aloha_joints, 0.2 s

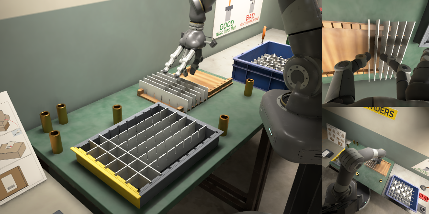R joints 54 26 0 106 -5 58 -129, 389 -394 971, 9 11 -99, 61 78 14, 24, tips 0 -25 176, 30 125 157, 0 23 178, -30 124 157. Torso joints 768. Base. Camera 433 822 1501, 5 -86 -51, -100 -7 2
[0.949, 0.459, 0.000, 1.858, -0.094, 1.021, -2.252, 0.16, 0.000, -0.025, 0.176, 0.030, 0.125, 0.157, 0.000, 0.023, 0.178, -0.030, 0.124, 0.157, 0.768, 0.000, 0.000, 0.000]

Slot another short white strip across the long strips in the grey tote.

[0.970, 0.495, -0.004, 1.831, -0.090, 1.006, -2.272, 0.16, 0.000, -0.024, 0.175, 0.030, 0.125, 0.157, 0.000, 0.023, 0.178, -0.030, 0.124, 0.157, 0.768, 0.000, 0.000, 0.000]
